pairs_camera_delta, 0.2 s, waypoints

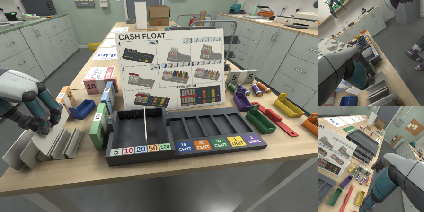R 437 -231 306, 0 78 62, -12 -62 78, 119, tips 21 -14 152, 30 130 154, 6 130 155. L -284 49 337, 6 78 62, -99 12 -6, 0, tips 21 -47 153, 30 -66 154, 6 -66 154. Base. Head -7 39. Camera 369, 0 -78 -62

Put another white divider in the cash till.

R: position x=+1 y=+0 z=+1 rotation rx=+0.0 ry=-0.1 rz=+0.1 | L: position x=+47 y=-32 z=-14 rotation rx=-0.1 ry=+0.0 rz=+0.1 thumb thumb_x=+1 thumb_y=-13 thumb_z=-4 index index_x=-1 index_y=+9 index_z=-3 middle middle_x=+0 middle_y=+5 middle_z=-2 | base forward=+0 left=+0 turn_left=+0.0
